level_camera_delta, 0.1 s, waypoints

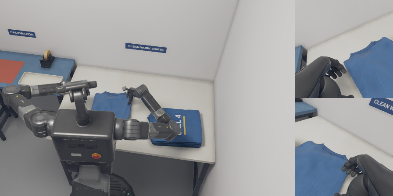R -73 1517 1280, -33 94 -9, -7 7 99, 55, tips 15 12 124, 21 82 125, 4 82 125, -13 83 122, -28 85 110. L -362 1517 1291, 32 94 -10, -18 -5 -98, 55, tips 15 -12 125, 21 -82 125, 4 -82 126, -13 -83 122, -28 -85 109. Base. Camera 2444, 3 76 65, 100 -4 0

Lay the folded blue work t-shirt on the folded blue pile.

R502504520486523499501t500500500i500500500m500500500r500500500l500500500 L507504521486477503501t500500500i500500500m500500500r500500500 B500500500
